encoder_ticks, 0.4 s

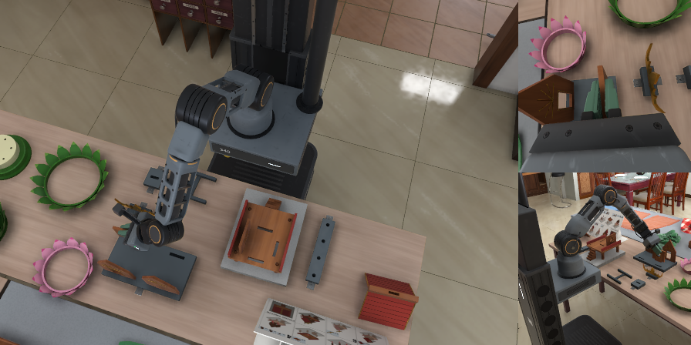R joints 8 43 97 111 -54 129, 546 -212 831, 4 -76 -64, -100 -5 0, 7. Torso joints 421. Base. Camera 824 280 2065, -42 -14 -90, -31 95 0
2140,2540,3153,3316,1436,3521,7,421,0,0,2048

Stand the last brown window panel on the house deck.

2071,2366,3289,3291,1475,3446,0,421,0,0,2048
